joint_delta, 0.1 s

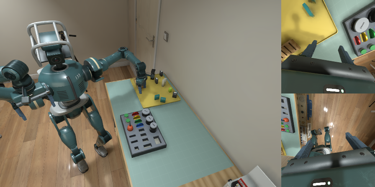R joints 158 40 -120 93 -41 107 -133, 355 -218 455, 0 0 -100, 0 -100 0, 110. L joints 85 105 -79 121 -89 89 39, 303 474 162, 10 3 -99, 37 -93 1, 72. Torso joints 381. Base. Camera 1002 -220 984, -54 52 -66, 68 73 2

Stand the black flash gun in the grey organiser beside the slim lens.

L490577496468502475407500 B500500500
